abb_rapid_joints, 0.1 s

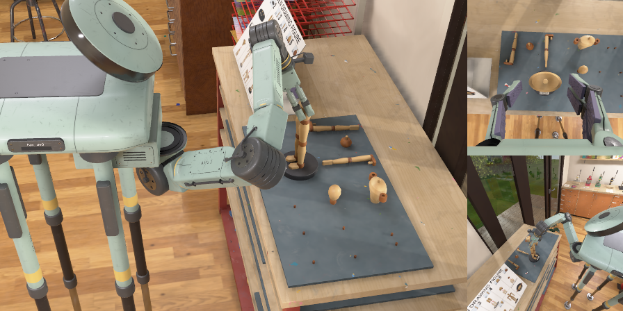R joints 47 119 -51 117 -70 99 73, 599 150 246, 42 6 -90, 15 -99 1, 83. Torso joints 618. Base. Camera 348 -1246 1293, 4 75 -66, 100 -5 1
MoveAbsJ [46.8,118.9,-51.3,117.4,-70.2,99.4,73.0], vmax, fine, tool0;
g_MoveTo 82.6;
Set_torso [618.0];
Set_base [0.0,0.0,0.0];

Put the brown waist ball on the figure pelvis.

MoveAbsJ [45.3,118.5,-50.5,112.8,-69.9,101.0,64.4], vmax, fine, tool0;
g_MoveTo 78.6;
Set_base [-0.1,-0.1,0.0];
